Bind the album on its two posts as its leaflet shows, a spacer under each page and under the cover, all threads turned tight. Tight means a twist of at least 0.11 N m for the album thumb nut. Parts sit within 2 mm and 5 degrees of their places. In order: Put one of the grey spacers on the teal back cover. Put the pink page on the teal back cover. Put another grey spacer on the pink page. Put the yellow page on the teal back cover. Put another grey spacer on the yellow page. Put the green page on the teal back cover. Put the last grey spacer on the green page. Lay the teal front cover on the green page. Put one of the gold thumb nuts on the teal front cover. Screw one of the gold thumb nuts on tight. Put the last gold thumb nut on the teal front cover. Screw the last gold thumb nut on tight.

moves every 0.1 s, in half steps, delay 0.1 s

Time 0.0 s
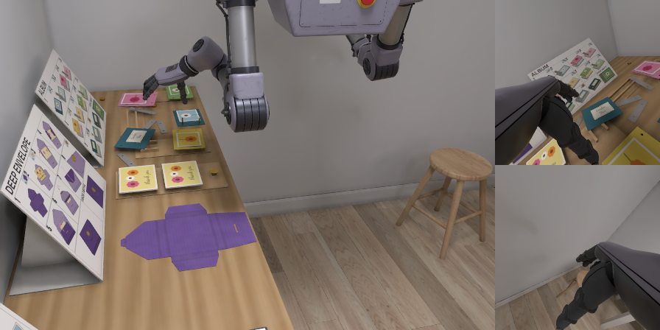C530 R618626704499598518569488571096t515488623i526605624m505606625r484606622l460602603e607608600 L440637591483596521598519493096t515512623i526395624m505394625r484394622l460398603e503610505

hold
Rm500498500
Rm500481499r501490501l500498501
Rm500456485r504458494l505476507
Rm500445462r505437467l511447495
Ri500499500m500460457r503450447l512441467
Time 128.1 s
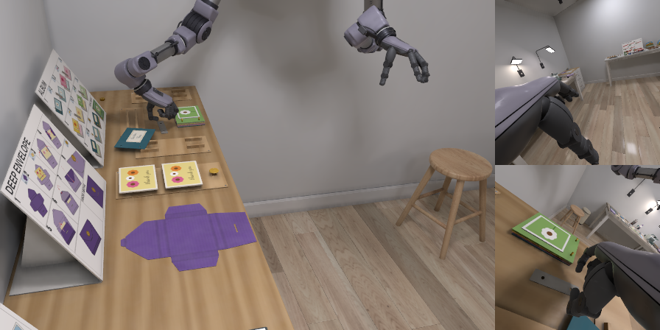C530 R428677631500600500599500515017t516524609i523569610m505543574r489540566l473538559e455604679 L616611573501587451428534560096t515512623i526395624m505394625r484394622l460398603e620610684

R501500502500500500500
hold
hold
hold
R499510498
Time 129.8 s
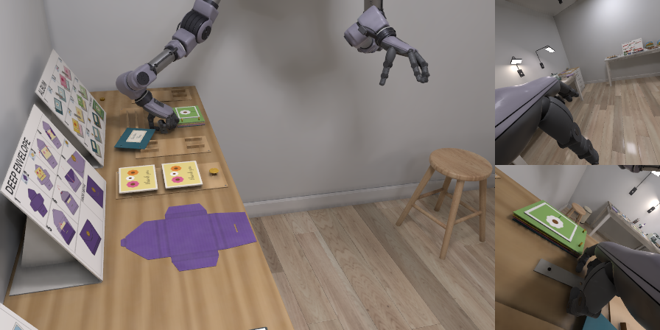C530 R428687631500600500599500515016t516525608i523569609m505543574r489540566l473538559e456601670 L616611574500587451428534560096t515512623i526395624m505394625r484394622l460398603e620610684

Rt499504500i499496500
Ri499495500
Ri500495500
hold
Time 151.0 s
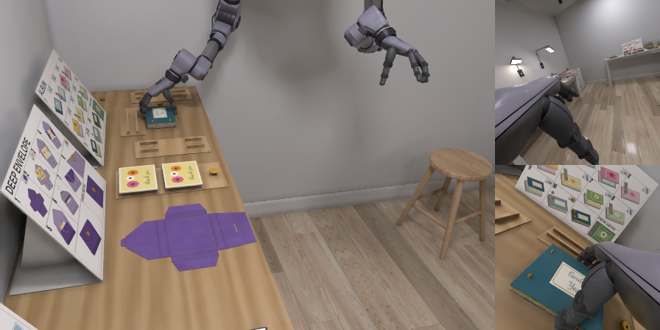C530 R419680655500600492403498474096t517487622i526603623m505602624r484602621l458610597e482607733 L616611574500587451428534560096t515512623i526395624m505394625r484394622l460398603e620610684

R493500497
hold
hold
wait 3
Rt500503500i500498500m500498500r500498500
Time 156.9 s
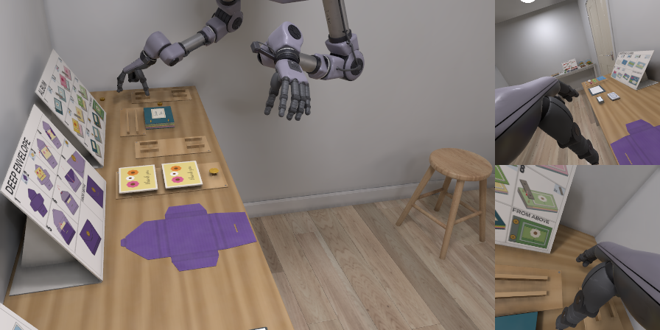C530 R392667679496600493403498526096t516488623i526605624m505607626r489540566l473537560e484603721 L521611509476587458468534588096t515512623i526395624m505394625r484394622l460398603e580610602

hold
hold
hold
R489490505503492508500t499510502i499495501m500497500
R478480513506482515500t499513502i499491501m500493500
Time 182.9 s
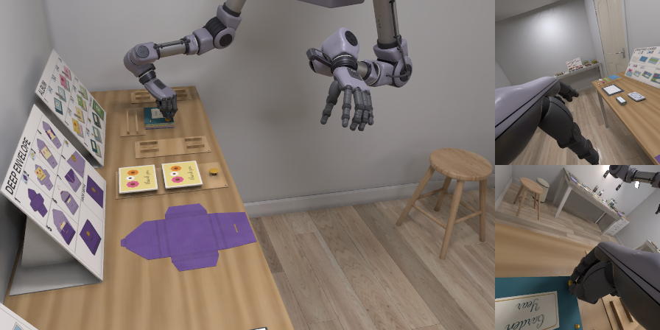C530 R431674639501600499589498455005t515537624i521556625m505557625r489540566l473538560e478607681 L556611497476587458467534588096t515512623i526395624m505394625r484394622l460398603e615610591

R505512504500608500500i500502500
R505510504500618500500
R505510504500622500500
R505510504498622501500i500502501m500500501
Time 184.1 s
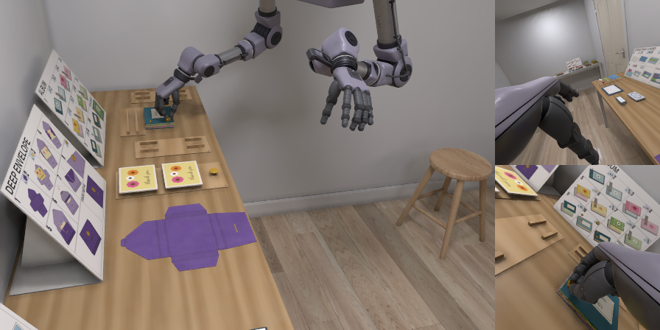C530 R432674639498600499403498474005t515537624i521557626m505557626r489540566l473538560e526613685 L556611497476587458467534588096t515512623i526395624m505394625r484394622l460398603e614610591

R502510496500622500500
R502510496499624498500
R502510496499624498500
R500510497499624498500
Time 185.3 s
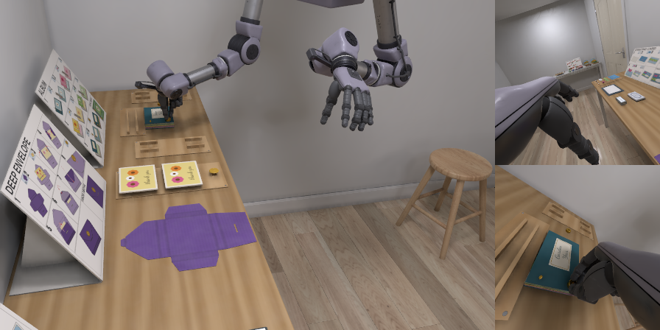C530 R431674639500600502510498600006t515537624i522559626m505556625r489540566l473538560e500614649 L556611497476587458467534588096t515512623i526395624m505394625r484394622l460398603e615610591

R502504499i500498500
R500492497i500497500m500503502
R500484497500488500500
R502486499500454500500m500500501
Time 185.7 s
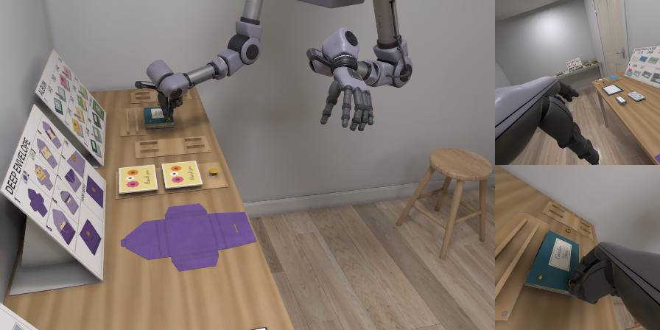C530 R431673639500600501509499600006t515537624i521558626m505558626r489540566l473538560e501614650 L556611497476587458467534588096t515512623i526395624m505394625r484394622l460398603e614610591

R503496500500422500500m500499499
R506502501502398499500
R504500499501384502500m500499499
R506500501500378503500
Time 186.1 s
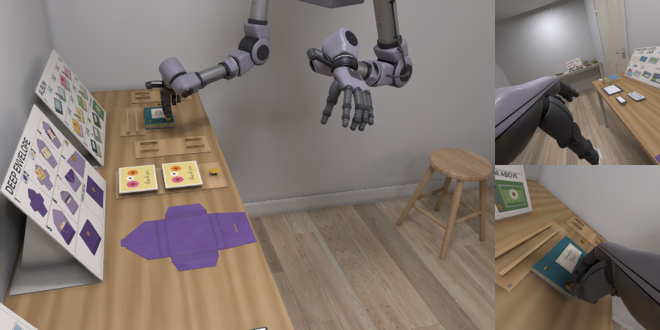C530 R431672638500600501463499593006t515537624i521557626m505557626r489540566l473538560e511616654 L556611497476587458467534588096t515512623i526395624m505394625r484394622l460398603e614610591

R505500504500378503500
R501500504500380503500
R500498503498380501500
R502498503498376501500
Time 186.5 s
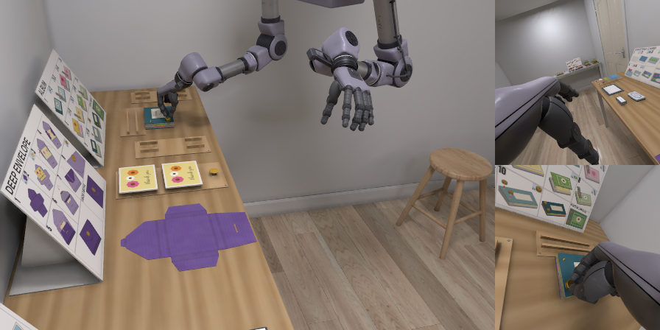C530 R432672638499600501403499522005t515537624i521557626m505557625r489540566l473538560e527614677 L556611497476587458467534588096t515512623i526395624m505394625r484394622l460398603e615610591

R501498504498380501500
R499500506497378500500
R498498504497382500500
R497498502497384500500
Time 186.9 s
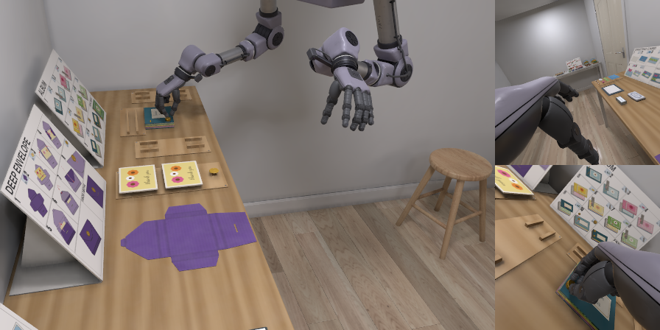C530 R432672639498600500419499442005t515537624i521557626m505557625r489540566l473538560e517609700 L556611497476587458467534588096t515512623i526395624m505394625r484394622l460398603e615610591

R497498502497382500500
R495498503498380497500
R494496502498380497500
R496496501499378496500
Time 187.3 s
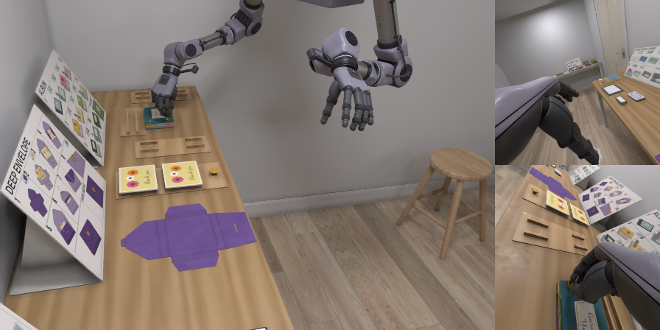C530 R432672640499600499489499401005t515537624i521557626m505557625r489540566l473538560e494602708 L556611497476587458467534588096t515512623i526395624m505394625r484394622l460398603e614610591

R497498500499380496500
R496498498499380496500
R497498495500384497500
R497502495500396497500
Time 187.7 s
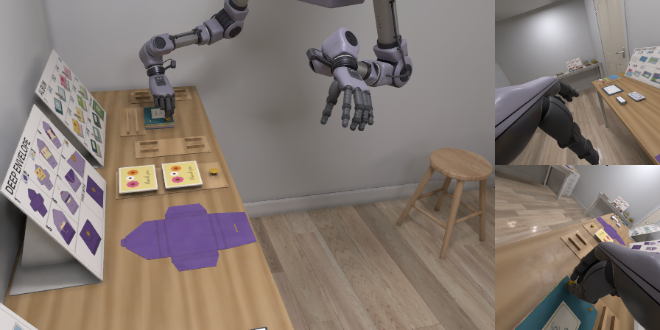C530 R431672640500600498567499425005t515537624i521557626m505557625r489540566l473538560e480605689 L556611497476587458467534588096t515512623i526395624m505394625r484394622l460398603e614610591

R499508498503420498500
R501514502503456498500
R503516500503496498500
R502512503502540499500
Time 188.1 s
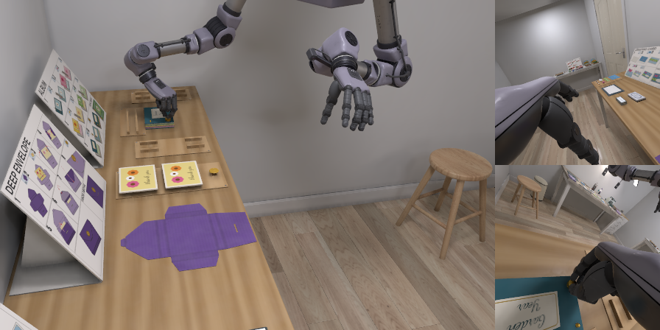C530 R431674639501600498593498463005t515537624i521557626m505556624r489540566l473538560e477607676 L556611497476587457467534588096t515512623i526395624m505394625r484394622l460398603e614610591

R503510505502578499500t500499501m500502502
R503508505500602500500t500503499i500498499m500501500r500500499l500500499
R503508505500616500500t500507498i500496499m500498500r500500497l500500498
R505508504500620500500t501508497l500500497
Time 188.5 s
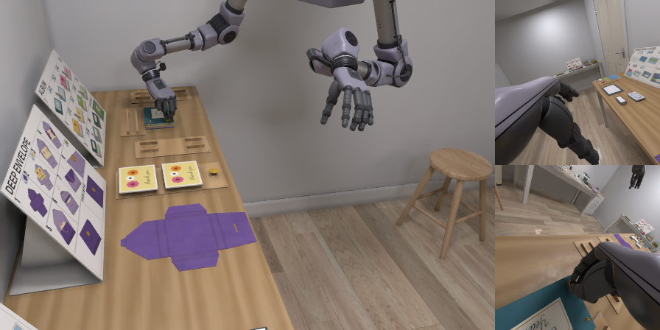C530 R431674639501600498559498419003t515538624i521556625m505556624r489540566l473538559e484605696 L556611497476587458467534588096t515512623i526395624m505394625r484394622l460398603e615610591

R505508504500622500500t501508498i500494499m500497500r500500497
R505508504498622501500t501506498r500500497l500500498
R505508504498620501500t501504499i500496499m500499500l500500498
R506508501498618501500t501502500i500497499m500502501r500500497l500500498
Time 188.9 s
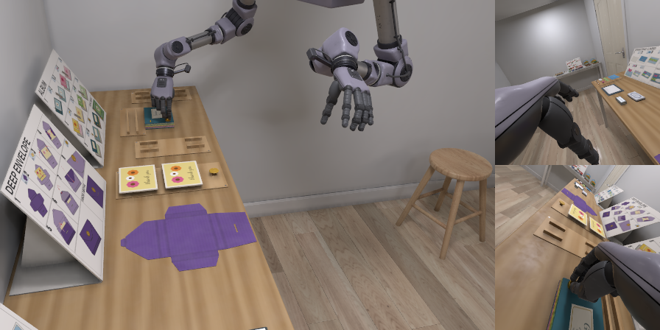C530 R432674639499600498479498402000t515540623i521556626m505553624r489540561l473538556e502604707 L556611497476587458467534588096t515512623i526395624m505394625r484394622l460398603e615610591

R506508501500620500500t501500500i500498499l500500498
R504506499500618500500t500499500m500503501r500501499l500501499
R504508499500618500500t500498500r500501501l500501500
R505506497500618500500t500497500i500499499m500503501r500500502l500500502
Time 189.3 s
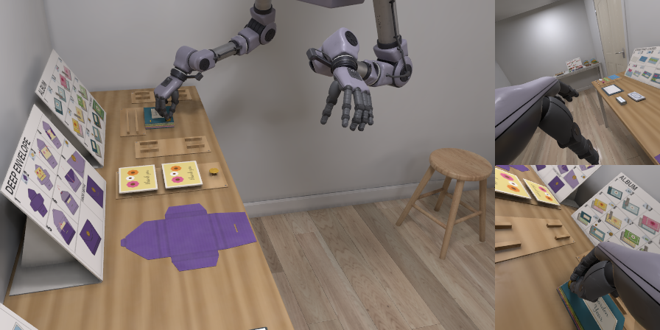C530 R432674639499600498414498450000t515540623i521556625m505554624r488541559l473538554e522611692 L556611497476587458467534588096t515512623i526395624m505394625r484394622l460398603e614610591

R503506498500620500500t500498501r500500503
R502506496503620500500t501500500i500498499m500501501l500500502
R500506497503620500500t500499501i500501500m500502502r500499505l500499504
R500506497500622500500r500499504
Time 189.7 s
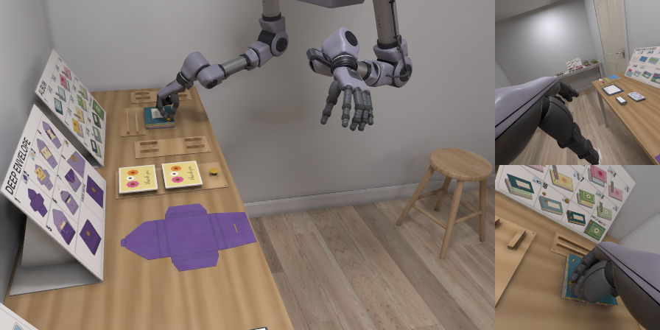C530 R432675639498600500405498530003t515538624i521556625m505555624r489541562l473538556e525615670 L556611497476587458467534588096t515512623i526395624m505394625r484394622l460398603e614610591

R500506497500624500500
R500508497499624498500m500502502
R500508497499622498500
R500508500499606498500m500502503
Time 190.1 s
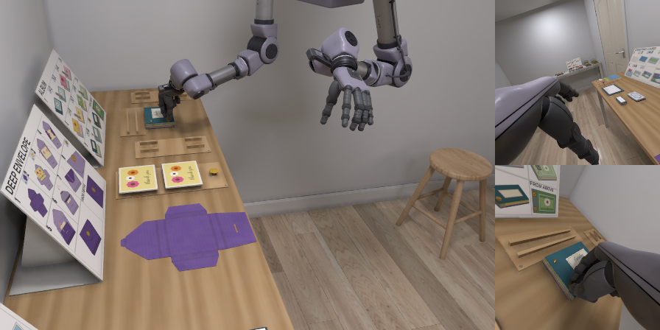C530 R431674639499600501460499592005t515537624i521557625m505556624r489540566l473537559e510616654 L556611497476587458467534588096t515512623i526395624m505394625r484394622l460398603e614610591

R502508499499584498500
R503508498499550498500
hold
R505510497499506498500
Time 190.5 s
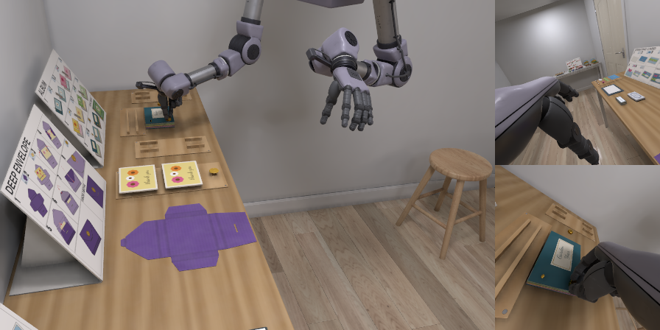C530 R430674639500600502509499600005t515537625i521557625m505557625r489540566l473537559e500614649 L556611497476587458467534588096t515512623i526395624m505394625r484394622l460398603e615610591

hold
Rm500503502
R506508498
R504498499
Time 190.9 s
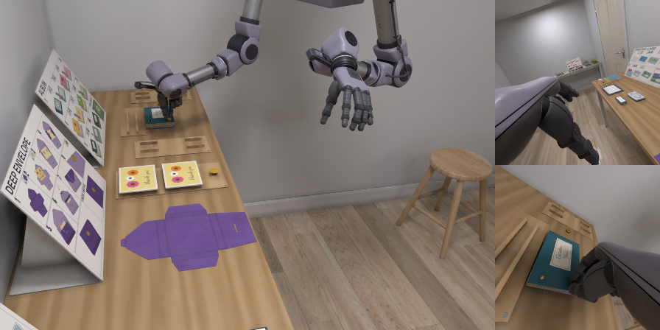C530 R430674639500600502510498600005t515537625i521557625m505557625r489540566l473537559e500614649 L556611497476587458467534588096t515512623i526395624m505394625r484394622l460398603e615610591

R504488499500494500500
R503486500500466500500
R503490500500430500500m500499499
R506498501500404500500m500498498
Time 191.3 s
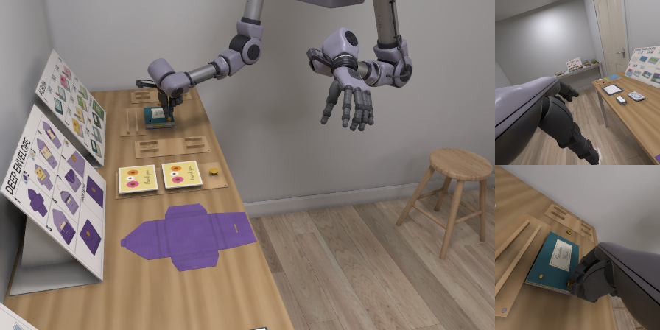C530 R431672639500600501493499600007t515537625i521557625m505559627r489540566l473537559e506615652 L556611497476587458467534588096t515512623i526395624m505394625r484394622l460398603e614610591

R506502501501388502500
R504500502501380502500
R504500502500380503500
R502500503500378503500
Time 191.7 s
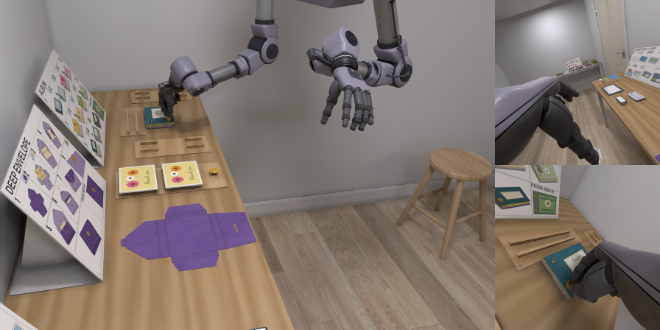C530 R432672639500600502425499566005t515537625i521557625m505557625r489540566l473537559e523616665 L556611497476587458467534588096t515512623i526395624m505394625r484394622l460398603e615610591

R502500503498378501500
R502498503498380501500
R500498503498378501500
R499498506497380500500
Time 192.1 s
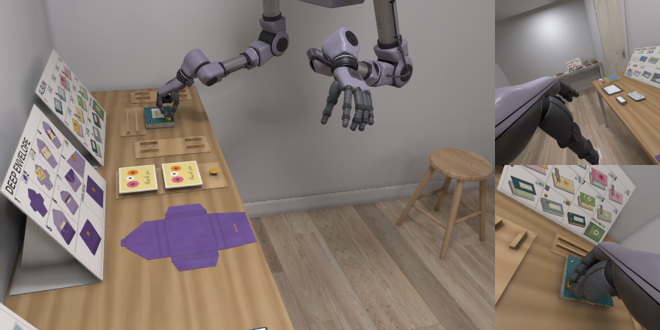C530 R432672639498600501401499486005t515537625i521557625m505557625r489540566l473537559e526612687 L556611497476587458467534588096t515512623i526395624m505394625r484394622l460398603e615610591

R498498504497382500500
R496498505497380500500
R497498502496384498500
R497498502498382497500
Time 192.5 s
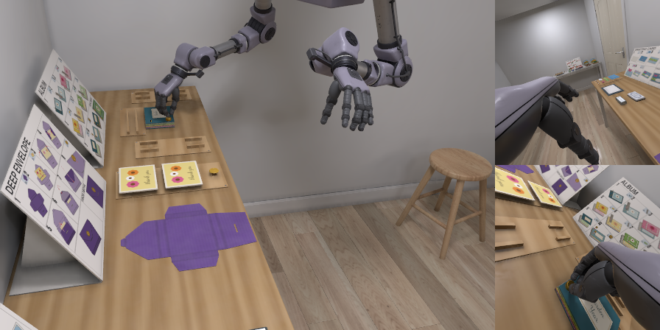C530 R432672640498600500445499417005t515537625i521557625m505557625r489540566l473537559e507605707 L556611497476587458467534588096t515512623i526395624m505394625r484394622l460398603e615610591

R494498502498382497500
R496498501498378497500
R494496499499380496500
R497498500500380497500
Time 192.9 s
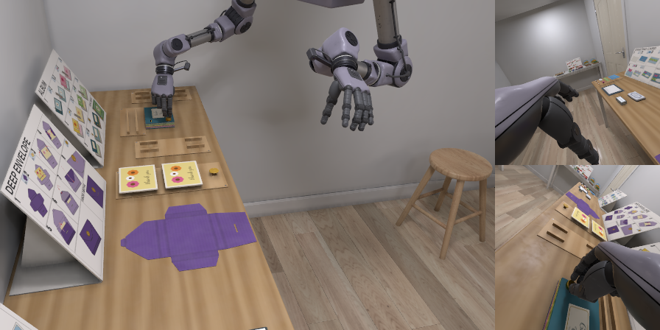C530 R432672640499600498525499403005t515537625i521557625m505557625r489540566l473537559e487602702 L556611497476587458467534588096t515512623i526395624m505394625r484394622l460398603e614610591

R498498497500380497500
R498500497502394496500
R498504497502414496500
R499512498503446498500
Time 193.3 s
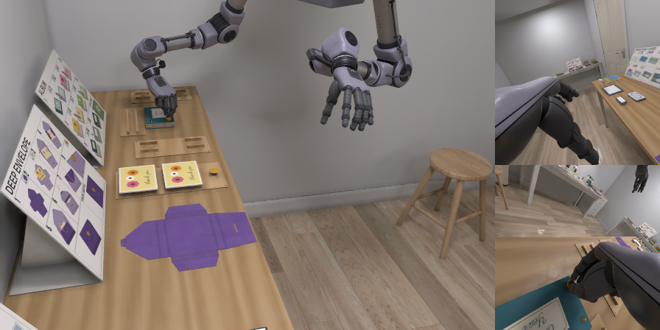C530 R431673640500600498586499449005t515537625i521557625m505557625r489540566l473537559e478607680 L556611497476587457467534588096t515512623i526395624m505394625r484394622l460398603e614610591

R503518500503482498500
R504514502502528499500
R502510503502566499500
R503510505500596500500i500501501m500501501
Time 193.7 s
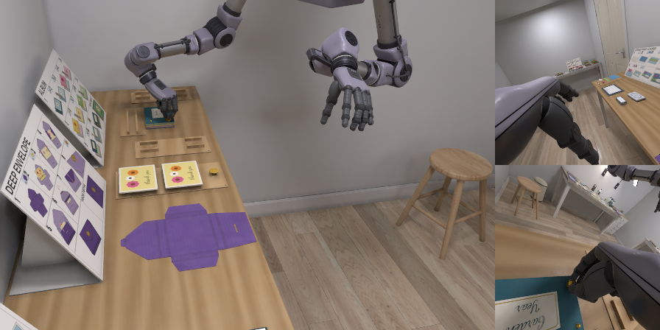C530 R431674640501600499587498450005t515537625i521556625m505556625r489540566l473537559e479606683 L556611497476587458467534588096t515512623i526395624m505394625r484394622l460398603e615610591

R503510505500614500500
R505510504500622500500
R507510503500622500500
R507510503498624501500i500502501
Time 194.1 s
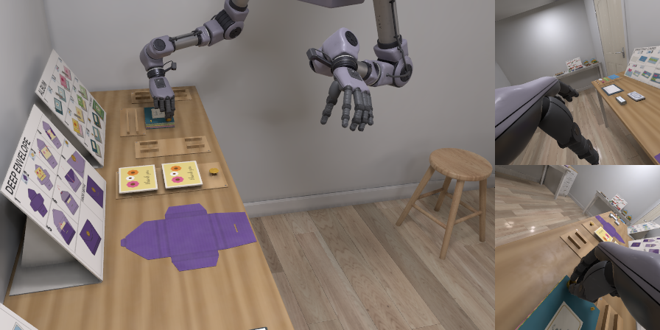C530 R431674640501600499527499404004t515537625i521556625m505556625r489540566l473537559e491603704 L556611497476587458467534588096t515512623i526395624m505394625r484394622l460398603e615610591

R507508503498620501500
R507508500498618501500i500503502m500502502
R508510497500618500500
R508510497500618500500i500504501
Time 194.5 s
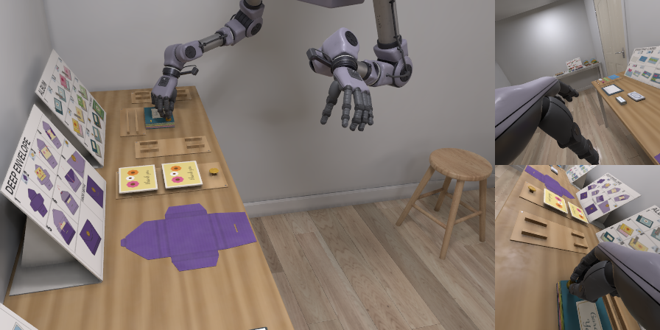C530 R432674640499600498446498416004t515537625i521555625m505556625r489540566l473537559e512607703 L556611497476587458467534588096t515512623i526395624m505394625r484394622l460398603e615610591

R508510497500618500500m500502501
R507510495500618500500
R504510495500620500500i500501500m500502501
R504508495499624498500i500498499
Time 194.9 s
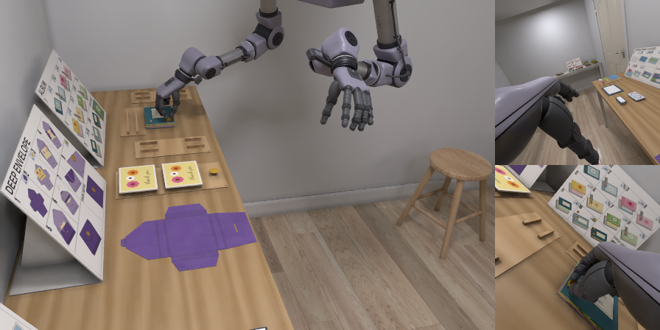C530 R432674639498600500402498482006t515537625i521559626m505557625r489540566l473537559e526613683 L556611497476587458467534588096t515512623i526395624m505394625r484394622l460398603e614610591

R504508495499622498500
R502508496500624500500
R502508496500620500500
R500508497499624498500
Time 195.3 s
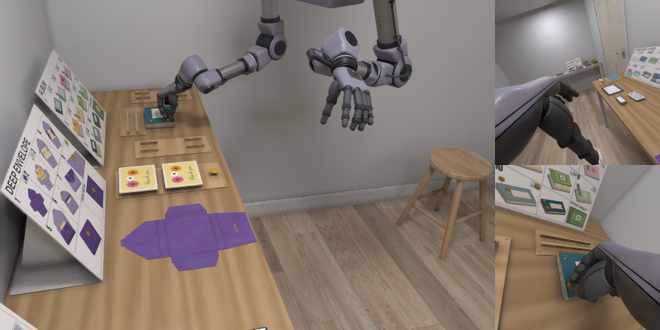C530 R432674639498600501422498562006t515537625i521557625m505558625r489540566l473537559e521616662 L556611497476587458467534588096t515512623i526395624m505394625r484394622l460398603e614610591

R500510497499622498500
R499508498499610498500
R500508497499592498500
R502510499499560498500m500500502
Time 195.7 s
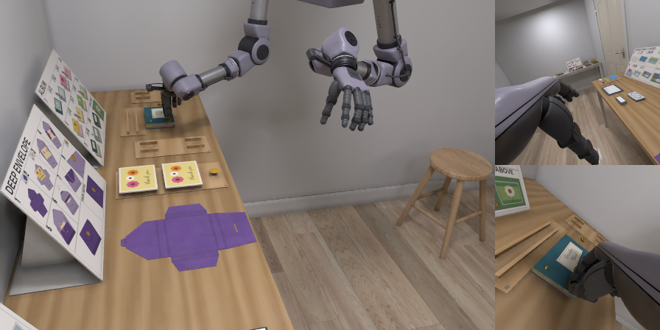C530 R431674639499600502490498599006t515537625i521557625m505558625r489540566l473537559e504615651 L556611497476587458467534588096t515512623i526395624m505394625r484394622l460398603e615610591

R502508499499530498500
hold
R502510496
hold
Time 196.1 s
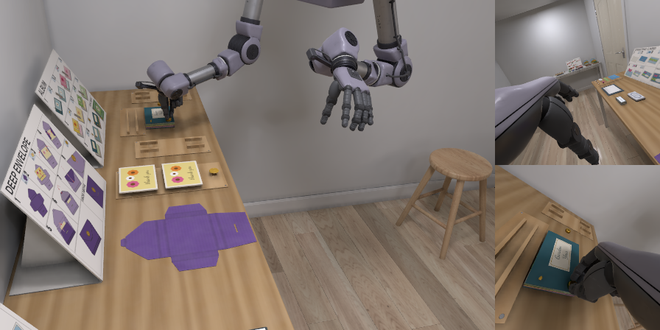C530 R431674640500600502509498600005t515537625i521557625m505557625r489540566l473537559e500614650 L556611497476587458467534588096t515512623i526395624m505394625r484394622l460398603e615610591

hold
R502500496
R502488496
R502486496500476500500
R500490500500440500500m500499499
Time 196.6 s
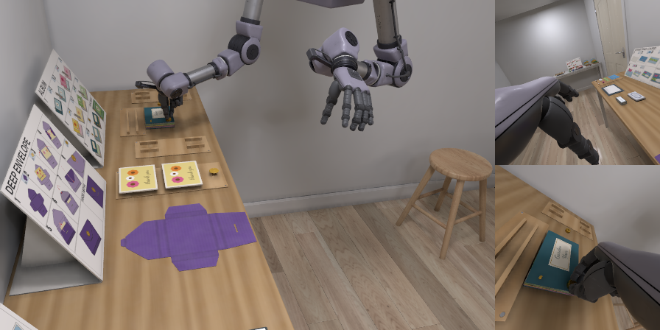C530 R431673639500600501508499600006t515537625i521557625m505558627r489540566l473537559e501614650 L556611497476587458467534588096t515512623i526395624m505394625r484394622l460398603e614610591

R506498501500408500500
R506500501501392502500
R504500502501382502500
R504500502500378503500
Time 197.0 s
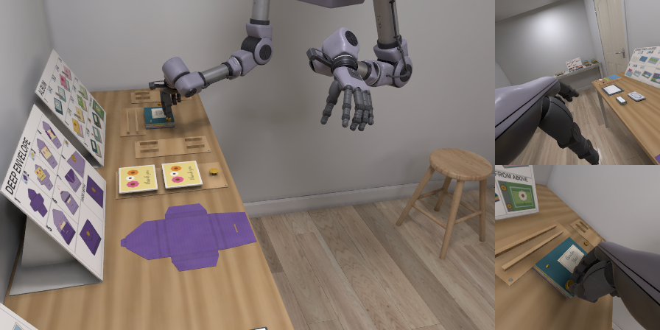C530 R432672639500600502446498584005t515537625i521557625m505557626r489540566l473537559e518616659 L556611497476587458467534588096t515512623i526395624m505394625r484394622l460398603e614610591

R502500503500378503500
R502500503498378501500
R501498504498380501500
R501498504498380501500
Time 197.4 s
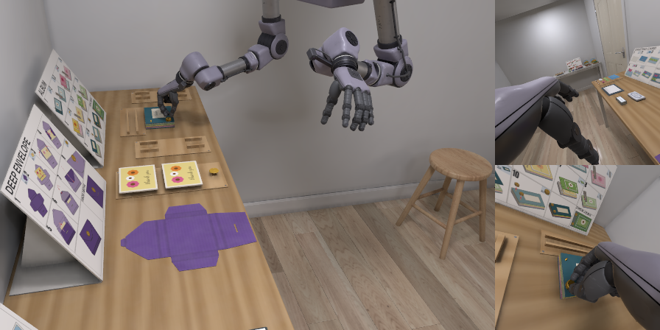C530 R432672639499600501401499514005t515537625i521557625m505557626r489540566l473537559e527614679 L556611497476587458467534588096t515512623i526395624m505394625r484394622l460398603e615610591

R501498504498380501500
R498498504497380500500
R497498502497380500500
R495498503497384500500
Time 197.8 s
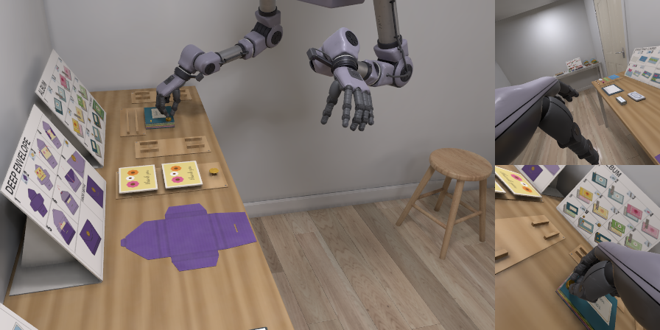C530 R432672640498600500424499435005t515537625i521557625m505557626r489540566l473537559e515608702 L556611497476587458467534588096t515512623i526395624m505394625r484394622l460398603e615610591

R497498502498382497500
R495498503498380497500
R496496501498380497500
R496496498498378497500
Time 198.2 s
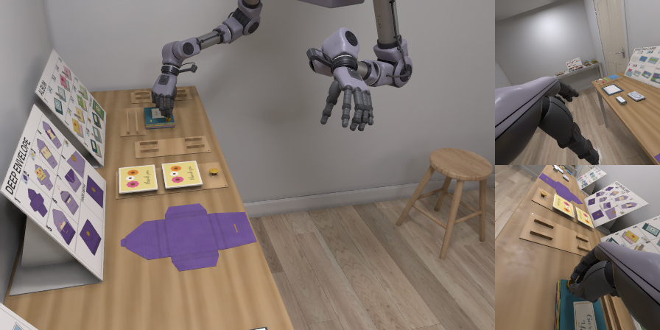C530 R432673641498600499496499400005t515537625i521557625m505557626r489540566l473537559e493602707 L556611497476587458467534588096t515512623i526395624m505394625r484394622l460398603e614610591

R496496498499378496500
R496498498502380496500
R496500498502390496500
R498504497502404496500
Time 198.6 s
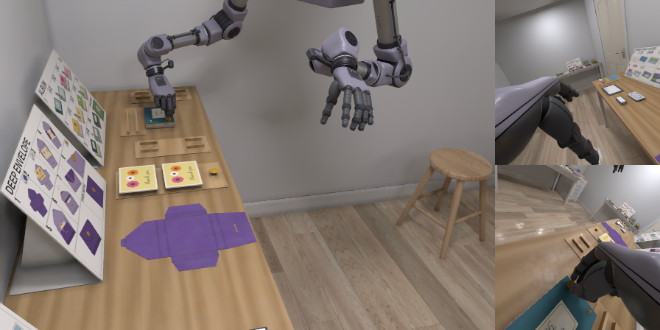C530 R431673641500600499573499431005t515537625i521557625m505557626r489540566l473537559e480606687 L556611497476587458467534588096t515512623i526395624m505394625r484394622l460398603e614610591

R499510498503434498500
R502518499
R503516500502514499500
R502510503500556500500
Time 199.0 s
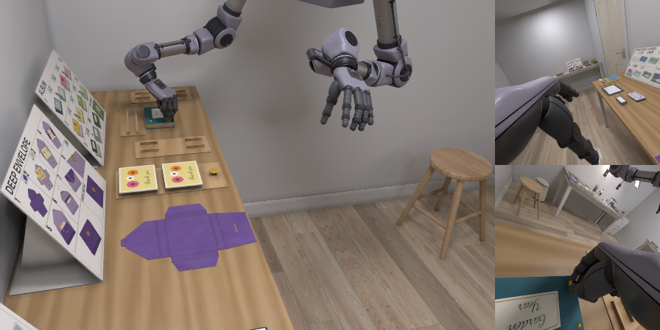C530 R431675640501600499593499462004t515537625i521557625m505555624r489540566l473537559e478607677 L556611497476587458467534588096t515512623i526395624m505394625r484394622l460398603e614610591

R503508505500590500500m500503502
R503508505500610500500
R503508505499622498500
R505508504499622498500m500503503
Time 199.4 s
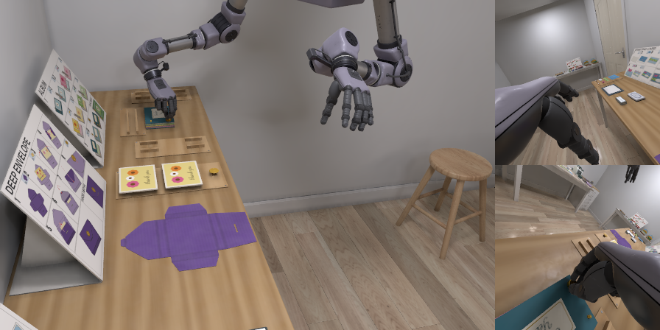C530 R431675640500600498553499415004t515537624i521557625m505555624r489540566l473537559e486604698 L556611497476587458467534588096t515512623i526395624m505394625r484394622l460398603e615610591

R507506503499624498500m500504503
R506508501500622500500i500500501
R507508500498622501500m500504503
R506508498498618501500m500505503
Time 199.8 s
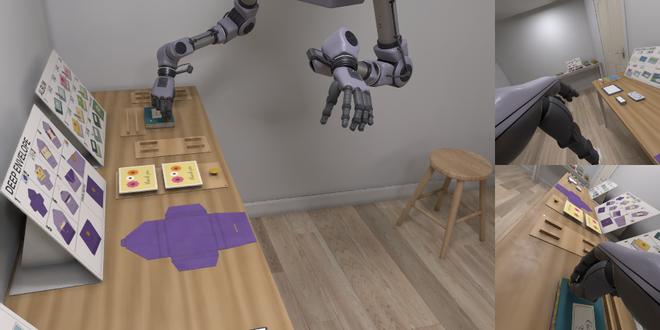C530 R432675640499600499471499404004t515537624i521557626m505555624r489540566l473537559e505604707 L556611497476587458467534588096t515512623i526395624m505394625r484394622l460398603e615610591

R506508498497618500500
R506508498499618498500m500505503
R505508497500618500500
R505508497500618500500i500500499
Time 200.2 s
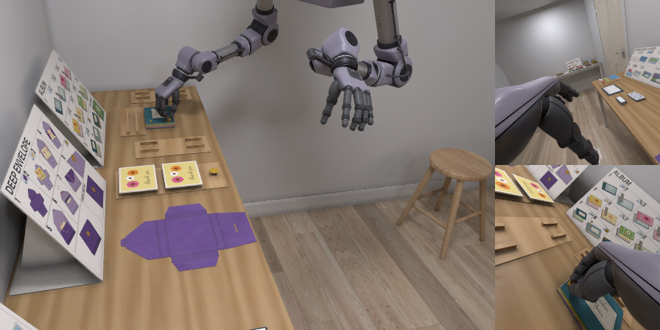C530 R432674640498600499410498456005t515537624i521557626m505557625r489540566l473537559e524612690 L556611497476587458467534588096t515512623i526395624m505394625r484394622l460398603e614610591

R502508496500622500500
R500510497500622500500m500504503
R500510497499624498500
R502510499499622498500
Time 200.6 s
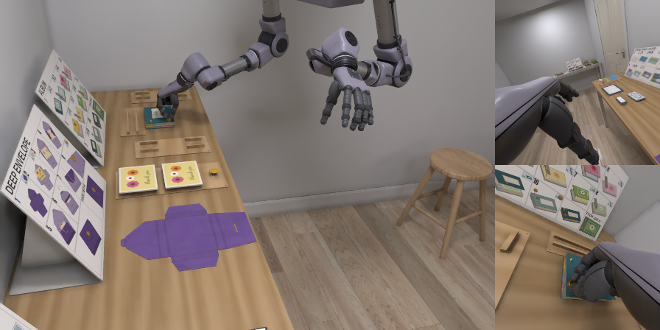C530 R432674639497600500408497538005t515537624i521557625m505557625r489540566l473537559e525616668 L556611497476587457467534588096t515512623i526395624m505394625r484394622l460398603e614610591

R502510499499624498500
R502510499500620497500
R502510499499616498500
R502510499499600498500
